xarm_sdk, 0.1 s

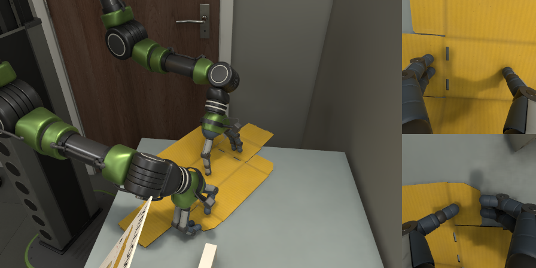R 598 -125 827, 25 10 -96, -27 -95 -17, 30, tips 0 -24 130, 12 23 130, -12 24 131. L 563 94 840, 25 -5 -97, -30 -95 -3, 115, tips 0 67 146, 12 -65 147, -12 -66 147. Base. Camera 818 -578 1476, -35 72 -61, 90 43 -1
right.set_servo_cartesian([598.3, -125.3, 827.0, -170.1, -12.1, -18.1])
right.set_gripper_position(204)
right.move_thumb(0.0, -23.7, 129.5)
right.move_index(11.5, 23.4, 130.4)
right.move_middle(-11.5, 23.9, 131.1)
left.set_servo_cartesian([563.3, 94.0, 839.6, -178.4, -14.9, -17.8])
left.set_gripper_position(775)
left.move_thumb(0.0, 66.6, 145.6)
left.move_index(11.5, -65.4, 146.9)
left.move_middle(-11.5, -65.7, 146.6)
base.move(0.0, 0.0, 0.0)

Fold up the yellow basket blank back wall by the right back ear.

right.set_servo_cartesian([600.7, -120.6, 835.5, -168.6, -11.8, -18.5])
right.set_gripper_position(197)
right.move_thumb(0.0, -23.9, 129.6)
right.move_index(11.5, 23.9, 131.0)
right.move_middle(-11.5, 21.3, 130.8)
left.set_servo_cartesian([557.0, 96.4, 819.1, -176.7, -13.9, -19.4])
left.set_gripper_position(674)
left.move_thumb(0.0, 51.7, 148.5)
left.move_index(11.5, -65.8, 146.8)
left.move_middle(-11.5, -44.2, 149.5)
base.move(0.1, 0.0, 0.0)
